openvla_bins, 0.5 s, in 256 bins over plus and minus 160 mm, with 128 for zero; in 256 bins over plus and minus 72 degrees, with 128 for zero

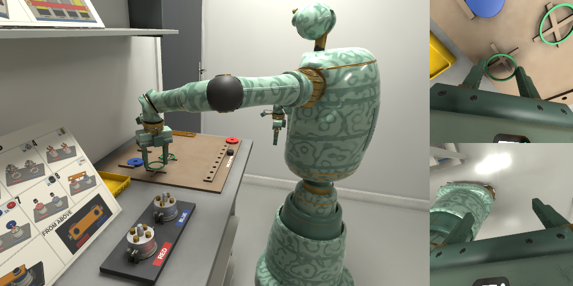R 340 -23 1530, -3 92 39, 22 -38 90, 110. L -202 68 935, -3 92 39, 87 -17 47, 57. Base. Camera 1331, 3 -92 -39

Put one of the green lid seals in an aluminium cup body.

128 128 128 128 128 128 255 137 113 50 128 147 136 109 128 128 128
